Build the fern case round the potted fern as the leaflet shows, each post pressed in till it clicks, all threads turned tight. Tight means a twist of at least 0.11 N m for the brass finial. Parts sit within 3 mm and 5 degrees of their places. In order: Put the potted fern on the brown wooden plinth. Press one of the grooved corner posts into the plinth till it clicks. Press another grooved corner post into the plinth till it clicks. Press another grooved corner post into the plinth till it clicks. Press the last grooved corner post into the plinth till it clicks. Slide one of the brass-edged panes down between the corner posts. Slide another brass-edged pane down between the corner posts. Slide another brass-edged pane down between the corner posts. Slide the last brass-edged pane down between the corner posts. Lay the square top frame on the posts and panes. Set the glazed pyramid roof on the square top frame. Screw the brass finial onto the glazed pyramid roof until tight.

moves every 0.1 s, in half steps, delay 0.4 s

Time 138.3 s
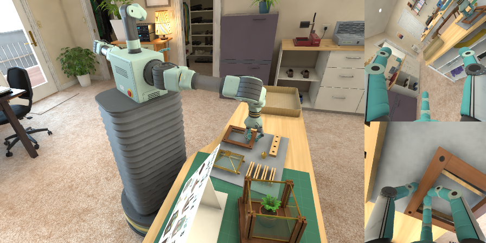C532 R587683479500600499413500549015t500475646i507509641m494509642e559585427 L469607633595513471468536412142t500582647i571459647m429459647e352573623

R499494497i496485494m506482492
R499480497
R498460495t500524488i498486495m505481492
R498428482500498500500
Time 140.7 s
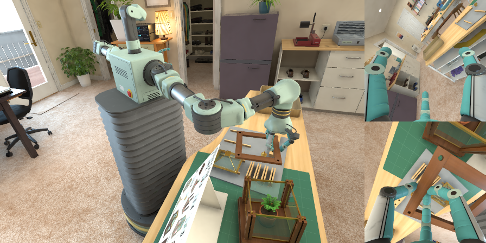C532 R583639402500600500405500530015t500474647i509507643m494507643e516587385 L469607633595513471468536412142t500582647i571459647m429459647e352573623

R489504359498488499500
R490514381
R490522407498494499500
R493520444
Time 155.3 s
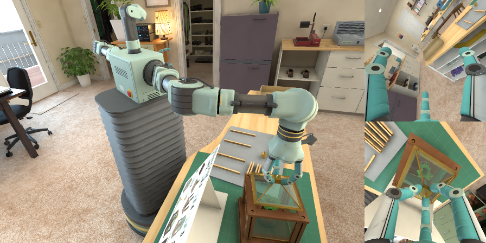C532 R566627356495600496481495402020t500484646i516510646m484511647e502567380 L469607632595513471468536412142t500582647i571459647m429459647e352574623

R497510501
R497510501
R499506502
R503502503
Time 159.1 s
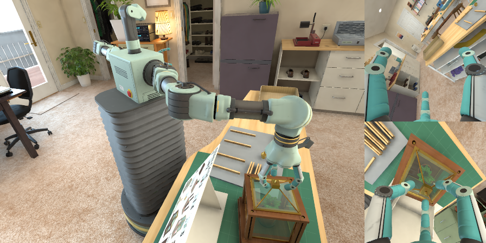C532 R566630357499600498481498402050t500467646i528517647m472516647e499570379 L469607632595513471468536412142t500582647i571459647m429459647e352574623

R529544616471486463500e476552491
R532556619475486465500
R533562622482484468500
R533564622492484476500
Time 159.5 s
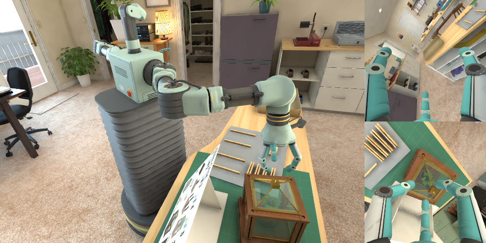C532 R569624368512598485485487402050t500467646i528517647m472516647e493568378 L468607633595513471468536412142t500582647i571459647m429459647e353573623

R533564622499484485500e553538507
R534564620505484493500
R535566618507484498500
R535564616511484506500
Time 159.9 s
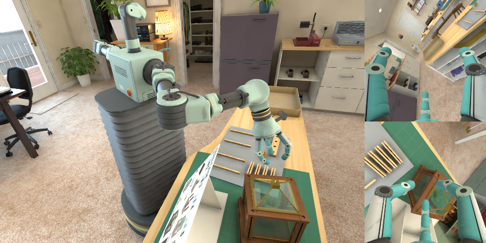C532 R575633387532591473489476404050t500467646i528517647m472516647e491576377 L469607633595513471468536412142t500582647i571459647m429459647e353573624

R534562613517486517500
R535560612521486529500
R537560610522486538500
R537562610520486542500
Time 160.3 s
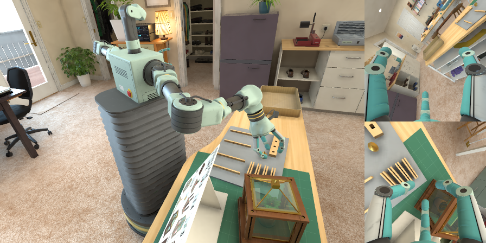C532 R581644407538590478497478403050t500467646i528517647m472516647e501581379 L469607633595513471468536412142t500582647i571459647m429459647e353574623

R538564608518488543500
R533564598515488540500
R527558581510490530500
R517546556507494520500
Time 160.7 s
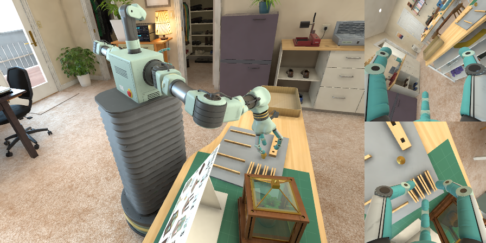C532 R587654426524597491507489401050t500467646i528517647m472516647e518582386 L469607633595513471468536412142t500582647i571459647m429459647e352574623

R508526531
hold
hold
hold
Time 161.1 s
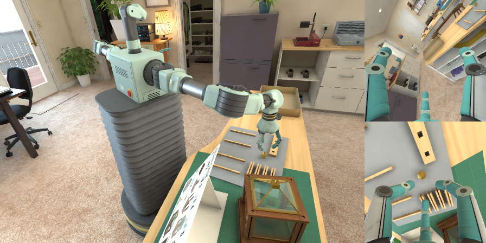C532 R592665442503600499515498401050t500467646i528517647m472516647e537583399 L469607633595513471468536412142t500582647i571459647m429459647e352573623

hold
hold
hold
R501520496t500501500i497498499m503498499
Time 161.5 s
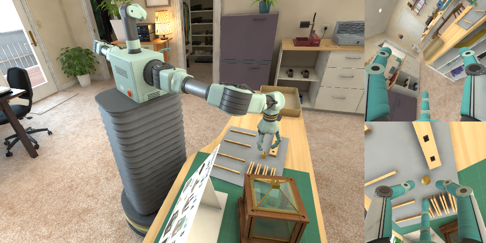C532 R593668444500600500516500401050t500467646i528517647m472516647e542584403 L468607632595513471468536412142t500582647i571459647m429459647e352573623

R504540495t500506499i492495498m508495498
R501560496t500502500i497498499m504498499
R501566498t500506499i493496498m508496498
R498558499t500498501i503502501m496502501
R499544497
R498524499500500500500
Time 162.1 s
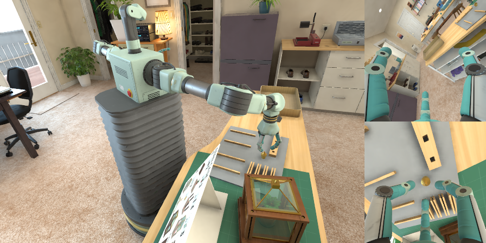C532 R593670444500600500516500401045t500468646i526515646m474515646e542584403 L468607633595513471468536412142t500582647i571459647m429459647e352573623

Rt500499500
hold
hold
Rt500505500i497498500m504498500
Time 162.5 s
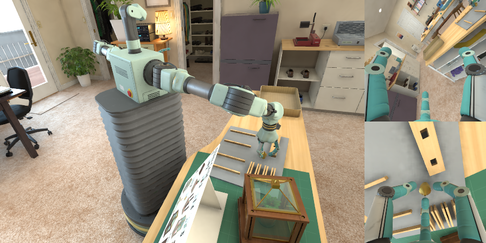C532 R593680444500600500516500401041t500470647i524514646m476514646e545586406 L469607633595513471468536412142t500582647i571459647m429459647e352573623

Ri496498500
Rt500505500i496498500m505497500
Rt500505500i496498500m505497500
Rt500505500i496498500m505497500
Rt500505500i496498500m505497500
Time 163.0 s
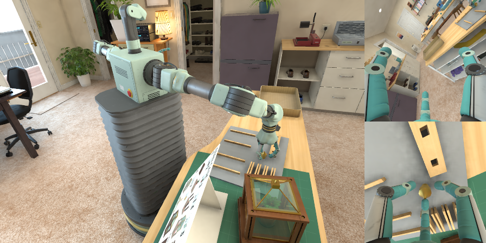C532 R593682444500600500516500401044t500470647i526515646m474515647e545587407 L469607633595513471468536412142t500582647i571459647m429459647e352573623

Rt500505500i496498500m505497500
Rt500505500i496497500m505497500
Rt500501500i496497500m502499500
Rt500502499i499499499m502498499
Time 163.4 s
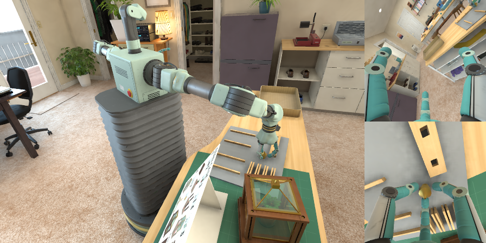C532 R593682444500600500516500401031t500477647i521512646m480512647e545587407 L469607633595513471468536412142t500582647i571459647m429459647e352573623

Rt500505497i495497497m506496496
Rt500509496i491495495m511494494
Rt500510496i489494495m512493494
hold
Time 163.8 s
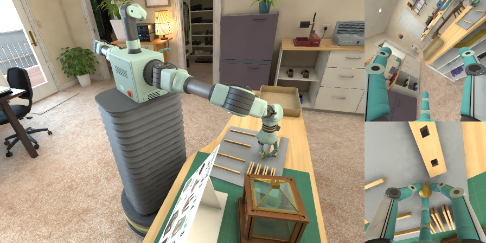C532 R593682444500600500516500401024t500480647i518510647m483510648e545587407 L469607633595513471468536412142t500582647i571459647m429459647e352573623

hold
R499480497
R497462492
R491432473500502500500
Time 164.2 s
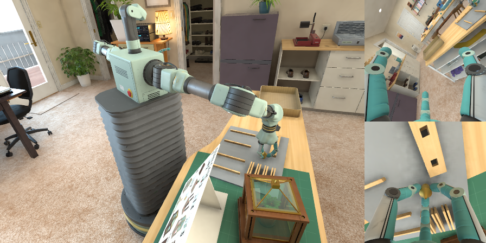C532 R593682444500600500516500401022t500482646i517510646m484509646e545587407 L469607633595513471468536412142t500582647i571459647m429459647e352573623

R484412453500504500500
R474404426500508500500
R469406407500508500500e422488434
R464412392500510500500e413494435
R461416387500510500500e413502441
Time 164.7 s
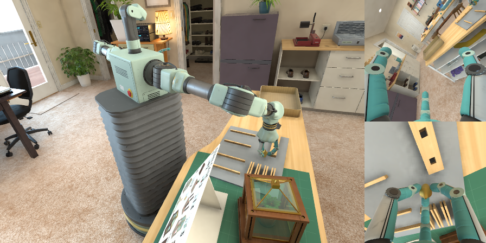C532 R593677443500600500515500401022t500482646i517510646m484509646e543585405 L469607633595513471468536412142t500582647i571459647m429459647e352573623

R460418384500510500500
R460420384500510500500
R460420384499510502500
R462418385499510502500
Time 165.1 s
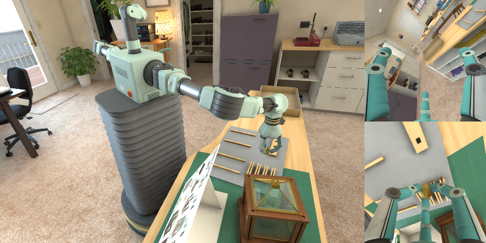C532 R589662429500600500511500401022t500482646i517510646m484509646e531583394 L468607633595513471468536412142t500582647i571459647m429459647e352574623

R462418385499510502500
R462418385500510500500e442476478
R460418384498510499500e451474482
R461418383498510499500e456472486
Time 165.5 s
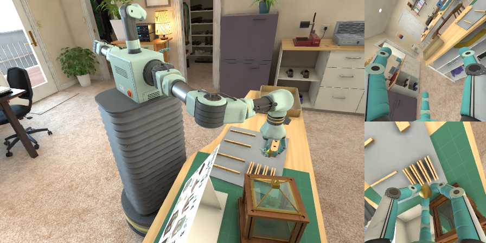C532 R583649410500600500505500400022t500482646i517510646m484509646e517582385 L469607632595513471468536412142t500582647i571459647m429459647e352573623

R461416383498510499500
R461420383500510500500
R461430383500510500500
R461444383500510500500
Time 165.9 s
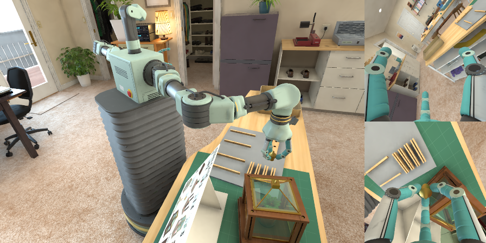C532 R577636391500600500500500400022t500482646i517510646m484509646e507578381 L469607632595513471468536412142t500582647i571459647m429459647e352574623

R464472397498508499500
R472496417498506499500e492500499
R481508448e496506499
Re503508499
